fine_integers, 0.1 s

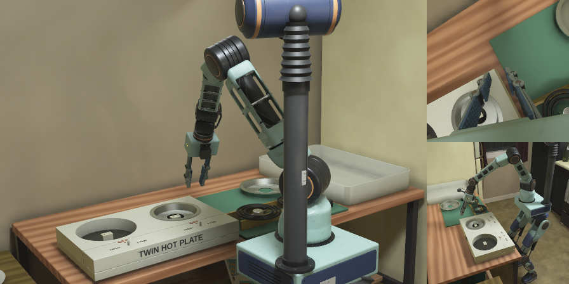R 611 -62 133, 41 -8 -91, -27 -96 -3, 36. Base. Camera -1010 1008 741, 79 -56 -24, -58 -81 -3
61071,-6218,13295,30127,-4257,6702,3608,0,0,0

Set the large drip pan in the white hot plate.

62617,-11224,12895,29833,-4856,6790,3606,0,-1,0
